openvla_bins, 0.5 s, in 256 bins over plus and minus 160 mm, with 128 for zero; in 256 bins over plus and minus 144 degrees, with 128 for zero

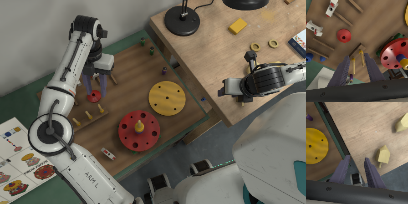R 277 -32 797, -6 9 99, 100 5 5, 42. L -206 -37 780, -10 63 77, 98 18 -2, 43. Base. Camera 871, 7 -34 -94

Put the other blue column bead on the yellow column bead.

128 128 128 128 128 128 84 12 133 151 126 142 165 85 128 128 128
